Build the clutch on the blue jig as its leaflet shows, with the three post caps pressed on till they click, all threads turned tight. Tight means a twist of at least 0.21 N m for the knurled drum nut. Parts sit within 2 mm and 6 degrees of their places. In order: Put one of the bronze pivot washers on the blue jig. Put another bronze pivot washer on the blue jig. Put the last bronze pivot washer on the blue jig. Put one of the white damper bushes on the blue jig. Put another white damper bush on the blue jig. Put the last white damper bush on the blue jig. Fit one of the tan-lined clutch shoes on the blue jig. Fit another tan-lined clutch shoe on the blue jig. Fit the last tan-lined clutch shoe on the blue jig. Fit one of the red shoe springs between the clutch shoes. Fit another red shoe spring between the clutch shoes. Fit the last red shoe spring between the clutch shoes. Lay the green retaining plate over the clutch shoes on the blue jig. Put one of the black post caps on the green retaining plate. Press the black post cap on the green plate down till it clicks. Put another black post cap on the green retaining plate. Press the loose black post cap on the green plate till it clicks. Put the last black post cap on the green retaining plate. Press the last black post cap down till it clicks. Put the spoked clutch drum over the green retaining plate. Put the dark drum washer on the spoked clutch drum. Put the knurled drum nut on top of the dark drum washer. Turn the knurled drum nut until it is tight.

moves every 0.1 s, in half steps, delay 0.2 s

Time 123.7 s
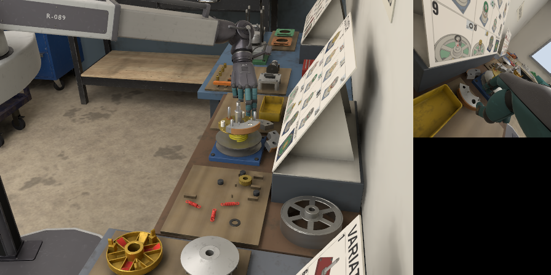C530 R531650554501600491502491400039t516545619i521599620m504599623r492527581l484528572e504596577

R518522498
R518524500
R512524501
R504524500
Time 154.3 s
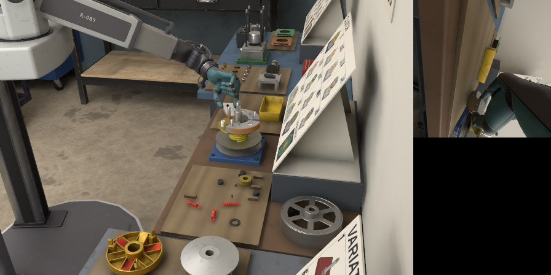C530 R515653566496542409600500496011t515524622i515567623m507533570r492528565l483531556e470616602

R501514508510500501500
R501516506508500501500
R501516506510500499500
R503516506510500499500
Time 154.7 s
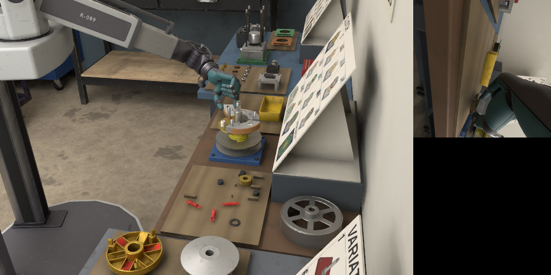C530 R516656569496548412600500496011t515524622i515567623m507533570r492528565l483531556e470616603

R502514502508500501500
R502512500506500501500
R500510500
R500508500504500500500
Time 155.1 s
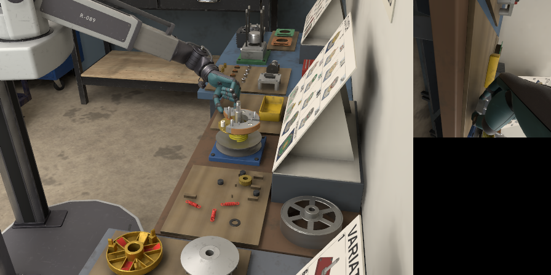C530 R516660570496553415600500496011t515524622i515567623m507533570r492528565l483531556e470617603

hold
R502502498
hold
hold
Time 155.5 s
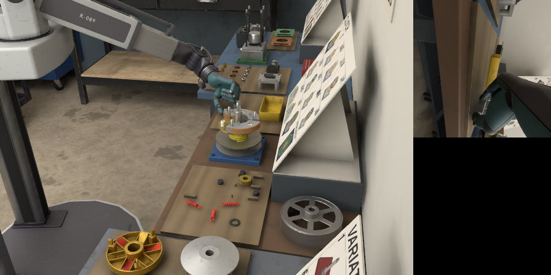C530 R516661570496554416600500496011t514524622i515567623m507533570r492528565l483531556e470617603

hold
Rt502511498i502489498
Rt500499500i500499500r500500499
Ri500501500r500500501
Rt500499500r499500500
Ri500501500r500500499
Rt501499500r500500499
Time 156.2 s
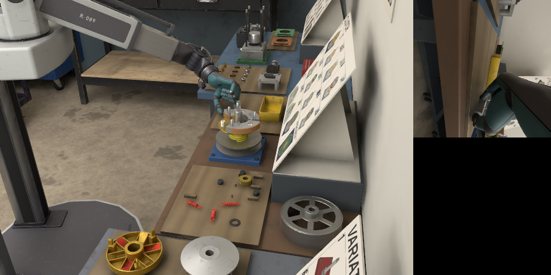C530 R516661570496555416600500496013t513522622i515569623m507533570r492528565l483531556e470617603

Rt501495500i500505500m500500501r501500500l500500501
Rt502493500i500509500m500500503r500500503l499500505
Rt502493500i500510499m500502511r499502506l500499507
Ri500509499m500501507r499502508l499501507
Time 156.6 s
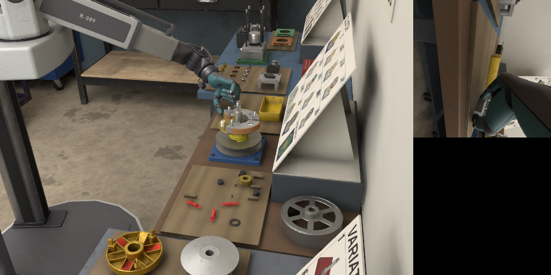C530 R516661570496555416600500496017t513520622i515571623m507533570r492528566l483531557e470617603

Rt503496501m499503511l500501504
Ri500501500m499503509r500502507l500502508
Rt502502501i500497501
Rt502510499i501485500m500501502r500500502l500501504
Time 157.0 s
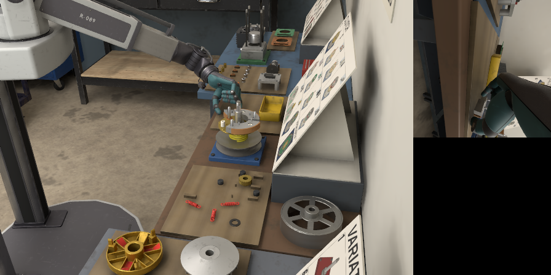C530 R516661570496555416600500496027t513516621i515580622m507534579r492530573l482531564e470617603

Rt503522495i502474497m500498496r500499496l501500498
Rt504531490i504468492l501499496
R502492498t503518495i503481496m500498496r500499496
R502476498t502512497i502488497m501498496r500499496l501499496
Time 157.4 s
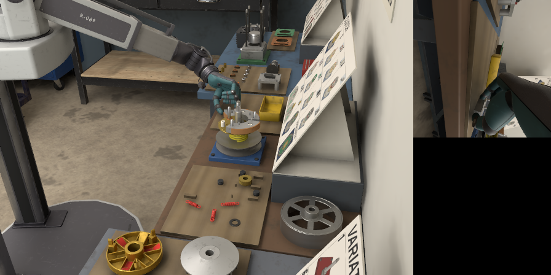C530 R516661570496555416600500496013t514524621i515568623m506535584r492531576l483532568e470617603

R501464494506494501500t501503500i500496500m501499496r500499496l501500496
R501460488517486506500t500495501i499503500m500499496r500499496l501500496
R502466480531472508500i499503500m500500498r500500497l500501500
R501478472545456508500m500501502r500501501l500500504
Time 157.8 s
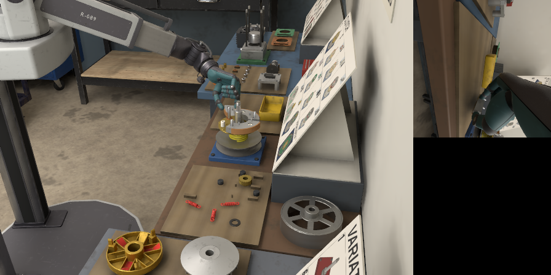C530 R516656570498558418600502499012t515524621i516569623m507533579r492529571l483531562e470613601

R500486468547452506500i500506500m500502504r500501503l500501505
R501490474539460505500t500501500i500503500m499503509r499502507l499501508
R503496477531466506500t500498500i500505500r499500505
R505496477529468506500r499501503
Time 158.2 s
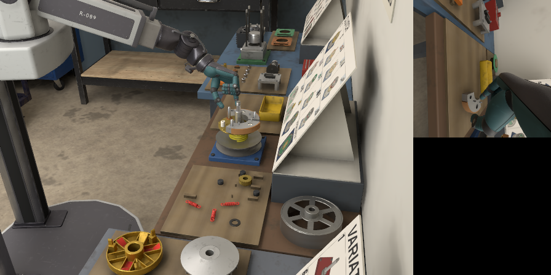C530 R516652566513578439597504526018t515520622i515572623m507534580r492530572l483531564e462599581

R505496475529472506500r500500501
R505498475527472509500
R505498477525474507500
R506498483520478502500
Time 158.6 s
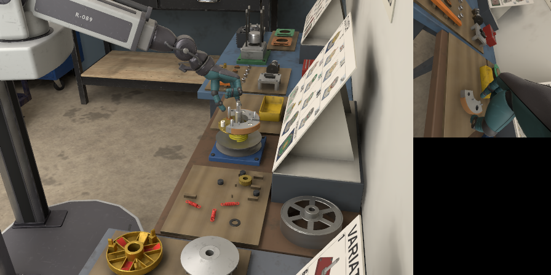C530 R517652562521591465586500551023t515518622i515576623m506536587r491531578l482532570e462594563

R504500487516484498500
hold
hold
hold
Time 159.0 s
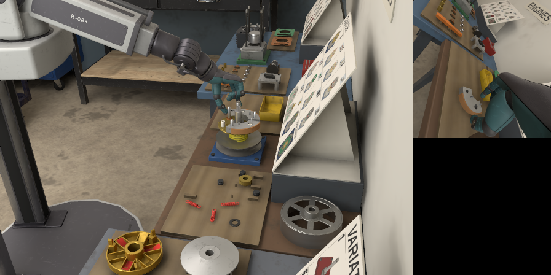C530 R518651559524595480578494562023t515518622i515576623m506536587r491531578l482532570e464594551

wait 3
Rt500499501i500502500m500500501
Rt500493501i501509499m500505508
Rt500484502i504517499m499525528
Rt500478501i507519498m498544534
Rt500479499i506519496m500555526
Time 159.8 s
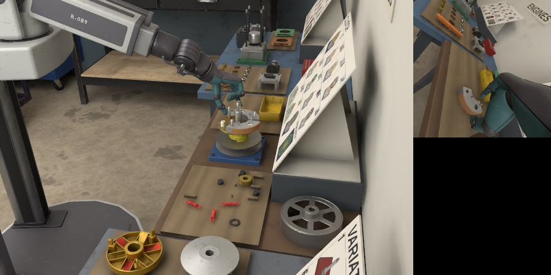C530 R518652559524595481578493563026t515517623i516579623m506537589r491531578l482532570e464594550

Rt500486498i505512497m502545511
Rm502529501
Rt500497499m501514499
hold
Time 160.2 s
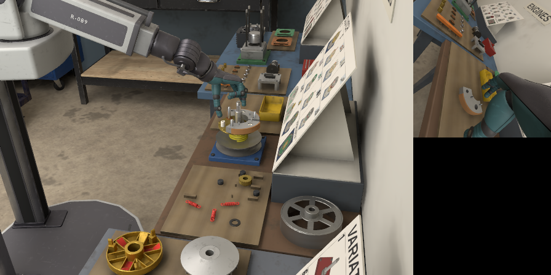C530 R518652559524595481578493563088t515493623i522601620m505591623r491531578l482532570e464594550

Rt500514500i497496501m498496500r500495499l502497499
Rt498513502
Rt497527504i498497501
Rt498526501r500498500l501499502
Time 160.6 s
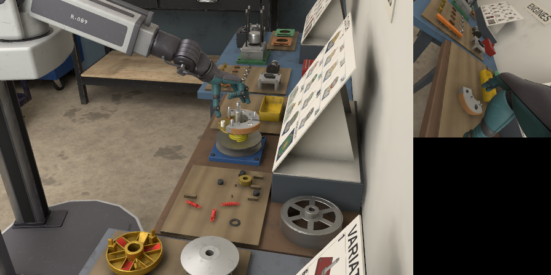C530 R518652559524595481578493563093t515493622i523602619m506604623r491530578l482532570e464594550

Rt500526500
Rt501519499l501500503
Rt502514498l501500503
Rl501500503
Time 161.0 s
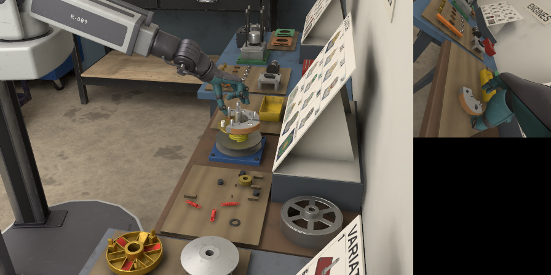C530 R518652559524595481578493563062t512523625i521599620m504599623r491526579l483529570e464594550

Rt501505499
Rt501505499
Rt501505498l500501502
hold
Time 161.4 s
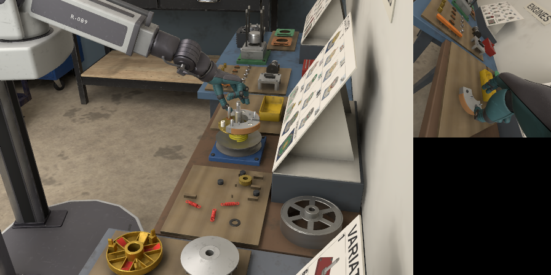C530 R518652559524595481578493563048t514536623i521599620m504599623r491526580l484528571e464594550

Rt501504498
R501500496504496503500t501504498
R502498488511486509500t501504498
R506496483518476514500t501504498
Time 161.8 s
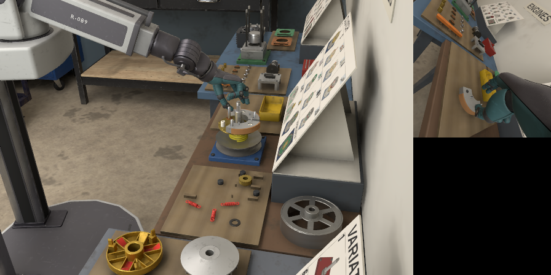C530 R518652559524595481578493563043t515541621i521599620m504599623r491526581l483528572e464594550

R510494481523468519500
R510494481523468521500
R508496481518474518500
R504498487512482513500
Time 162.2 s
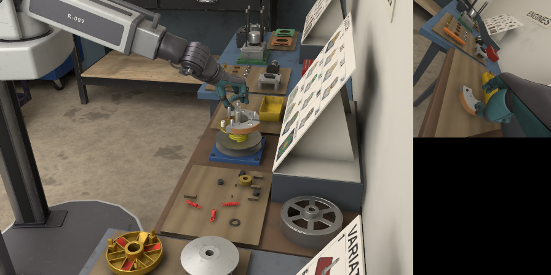C530 R518651557516599496567492574038t517546619i521599620m504599623r491526581l483528572e472594540

R503502494507490507500t500499500
R501504496502496504500
R502502498
R502500500500500502500t500500501
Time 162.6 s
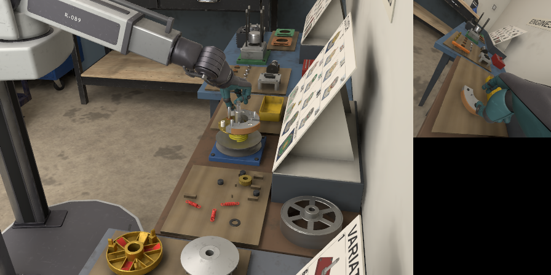C530 R519650555506599508557490582038t517546618i521599620m504599623r491526581l483528572e481594532

hold
hold
hold
hold
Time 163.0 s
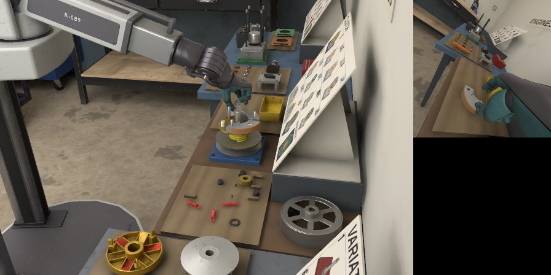C530 R519650554505600508556490582039t517546619i521599620m504599623r491526581l483528572e481594531

Rt500499500
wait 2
R494510503500514500500
R489518505500528500500
R487522508502534500500
R489522507502532500500
R493524505500520500500
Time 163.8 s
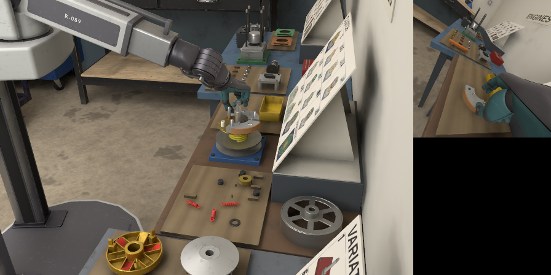C530 R518652555506600508565491576039t516545619i521599620m504599623r491526581l483528572e477596533

R498526502
R502524500
R502520500
R502516500
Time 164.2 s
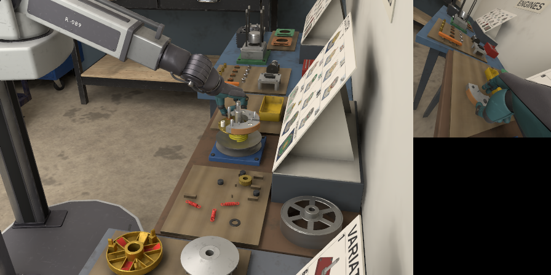C530 R516658556507600507576490565039t516545619i521599620m504599623r491526581l483528572e472600537

R502512498
Rt500501499
Rt500502498
Rt499502498
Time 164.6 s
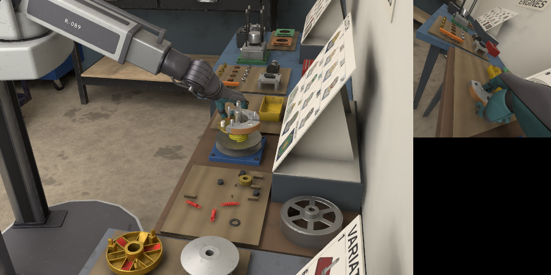C530 R516661556507599507576490565038t517546619i521599620m504599623r491526581l483528572e472603537

hold
hold
hold
hold
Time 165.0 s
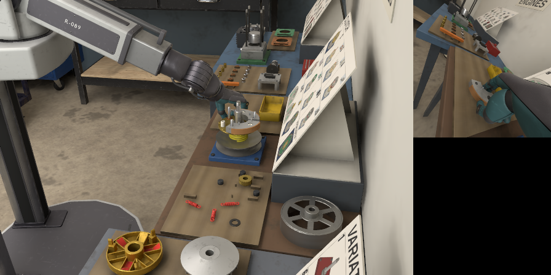C530 R516661556507600507576490565036t517548617i521599620m504599623r491526581l483528572e472603537

R500502500
R500504500t501500500i499499500
R502500500
R502500500t502499501i499498501
Rt502499501i500498501
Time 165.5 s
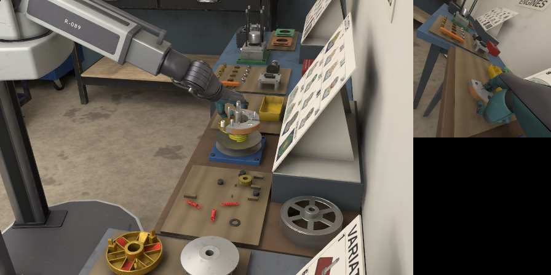C530 R516662556507599507576490565036t516549616i521600620m504599623r491526581l483528572e472603537

Ri501499500
hold
Rt501500500i502499500
Rt501503499
Rt503516492i501492502m500496500
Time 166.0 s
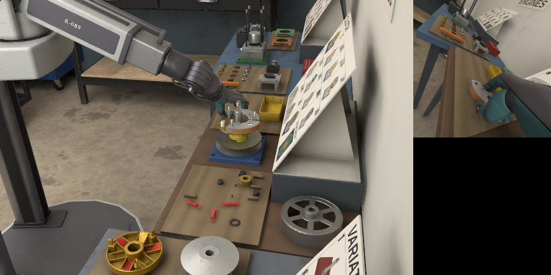C530 R516661556507599507576490565036t518548617i521599621m504599623r491526581l483528572e472603537

Rt502516492i500495501
Ri499495501m500494500
Rt500512493i498492502m499490500
Ri497491502m499487501
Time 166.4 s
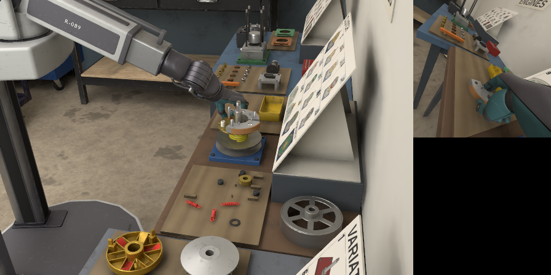C530 R516662556507600507576490565032t519552616i522599620m504599623r491526581l483528572e472603537

Rt499512492i498492502m499487500
Rm500487500
Rt498513492i501493502m502487500
hold
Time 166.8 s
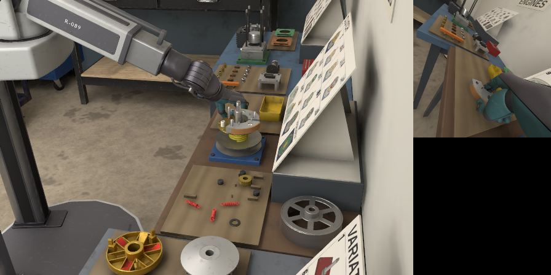C530 R516662556507599507575490565031t519552616i519599620m503597623r491526581l483528572e472603537

hold
R502488500
R502472498
R499452490500504500500
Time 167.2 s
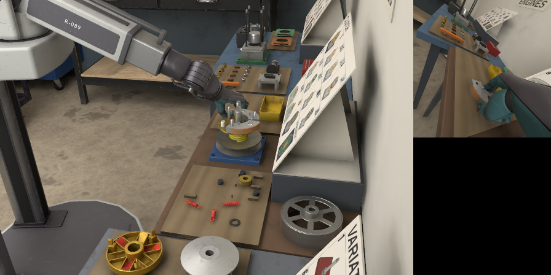C530 R516661556507599507576490565031t517551616i520598621m504596623r491526581l483528572e472603537

R497434478500510500500
R493434463500514500500
R492444451500514498500
R493460457500512498500
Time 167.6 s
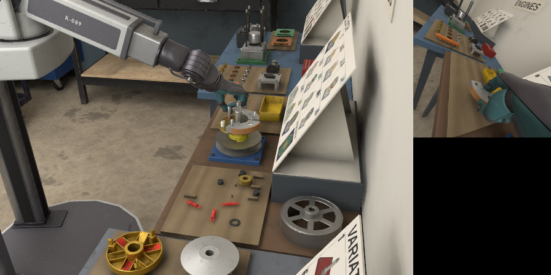C530 R516651554507600507578490562031t516551617i520598621m505596623r491526581l483528572e470595536

R496476468500508500500
R500488482
hold
hold
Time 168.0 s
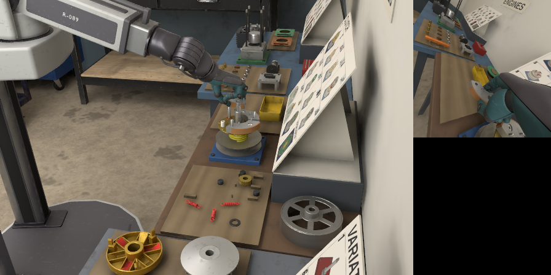C530 R514642545509599506583490555031t516551617i520598621m505596623r491526581l483528572e466587530

hold
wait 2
R502502502
hold
R500500500
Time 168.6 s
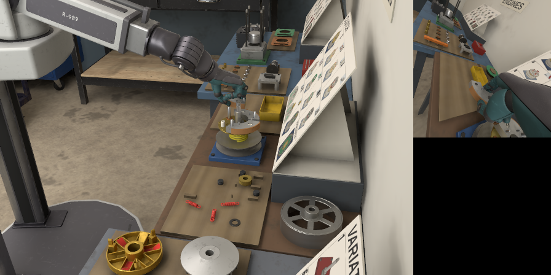C530 R514642544508599506583490555031t516551617i520598621m505596623r491526581l483528572e466586530

hold
hold
B500501500
B500508500
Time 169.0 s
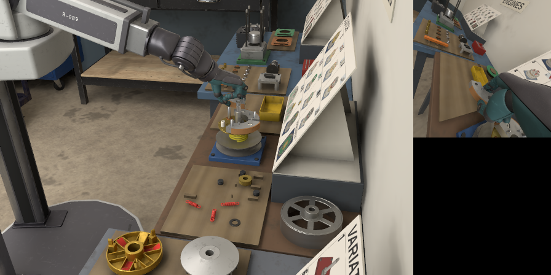C530 R514642545508599506583490555031t516551617i520598621m505596623r491526581l483528572e466587530

B500520500
B501534500
B501545500
B501552500
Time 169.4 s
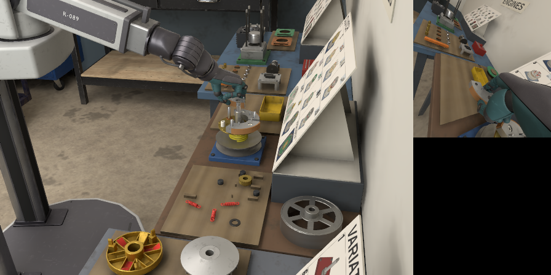C530 R514642548508599506583490555031t516551617i520598621m505596623r491526581l483528572e466587534

B501554500
B501552500
B501546500
B501536500
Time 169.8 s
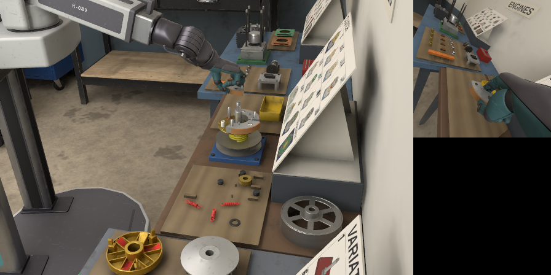C530 R514642571508599506583490555031t516551617i520598621m505596623r491526581l483528572e466587556

B501523500
R501500494502500500500
hold
hold
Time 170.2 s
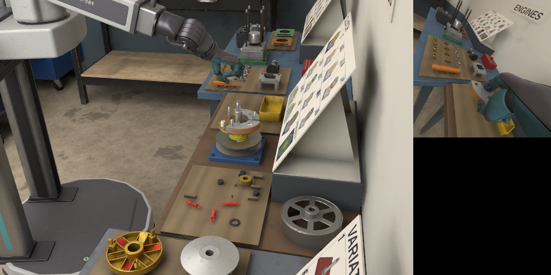C530 R514642587508599505583490555031t516551617i520598621m505596623r491526581l483528572e467587572

hold
R500498500
R500492482498504502500
R495484462499508504500
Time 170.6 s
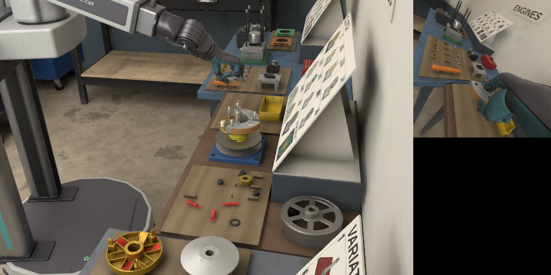C530 R514642587509599506583489555031t516551617i520598621m505596623r491526581l483528572e467587572

R490472437497514506500
R487462413497522504500
R485456395498530502500
R482454385500536502500
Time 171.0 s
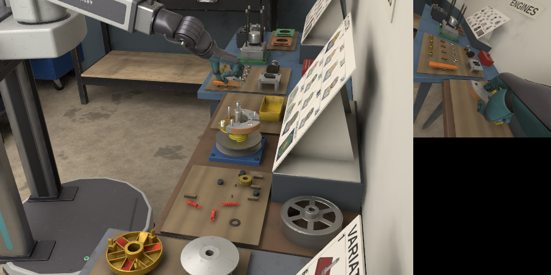C530 R513638579506600504586493550031t516551617i520598621m505596623r491526581l483528572e466583567

R481456381500542500500
R481458381500544498500
R481462379500542498500
R481466379498538498500
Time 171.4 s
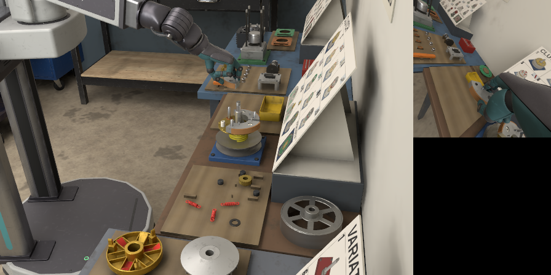C530 R509629554506600503597494525031t516551617i520598621m505596623r491526581l483528572e459575554

R482478391498532496500
R484494407497526492500
R490518433497518492500
R493538459499510494500
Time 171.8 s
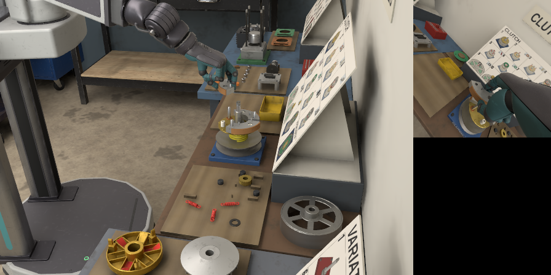C530 R505622532508600501600492500031t516551617i520598621m505596623r491526581l483528572e453570541

R498544482500504496500
R501540496498502498500
R502526500
R502514500
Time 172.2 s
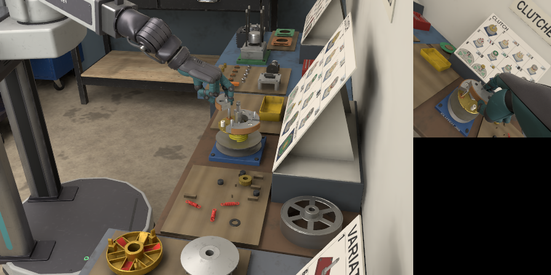C530 R503628519513599500598487488031t516551617i520598621m505596623r491526581l483528572e450577535

R502506500
hold
hold
hold
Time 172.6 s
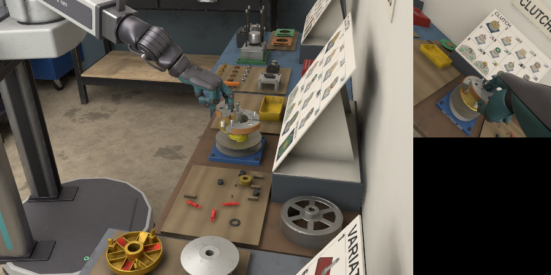C530 R503632519513599499598486488031t516551617i520598621m505596623r491526581l483528572e450580535

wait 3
R502500502502500500500
R504500503506502501500
R505500505508502503500
R505500507508502503500
R505502505508502503500
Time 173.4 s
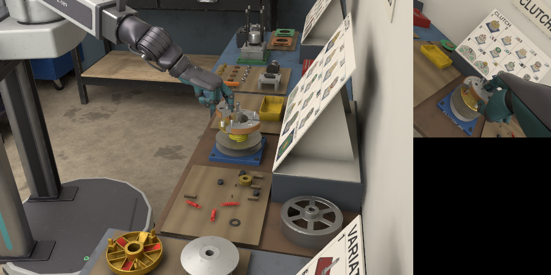C530 R503633519513599501598487487031t516551617i520598621m505596623r491526581l483528572e451580534

R504506501
R502510500
R500510500
R500508500
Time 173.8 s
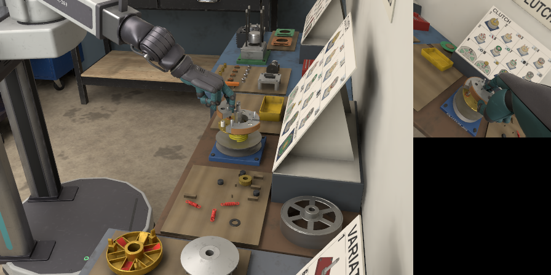C530 R504633520511599506598490485031t516551617i520598621m505596623r491526581l483528572e452580534

R502506502t504513492m499498500
Rt505513492m498498500
R502498500t506513492m498496500
R502498500t506513492m498494500
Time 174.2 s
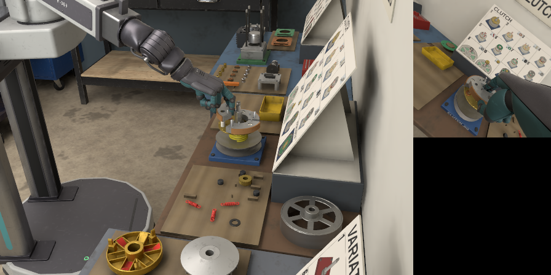C530 R503635520511599506598490485031t516551617i520597621m505596623r491526581l483528572e452581534

Rm498492500
Rm499491500
hold
hold
